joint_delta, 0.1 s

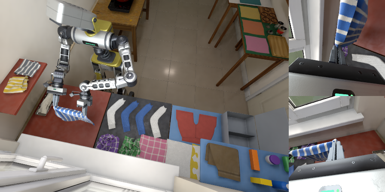R joints 32 14 -29 115 0 -82 30, 563 -119 1067, 87 6 -50, 7 -100 0, 2. L joints 86 31 -90 101 46 -75 -15, 570 94 1044, 66 -1 -75, -75 1 -66, 3. Torso joints 474. Base. Camera 776 557 1980, -43 -9 -90, -25 97 2

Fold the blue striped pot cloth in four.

R500500500500500500500502 L500500500501499500501497 B500500500
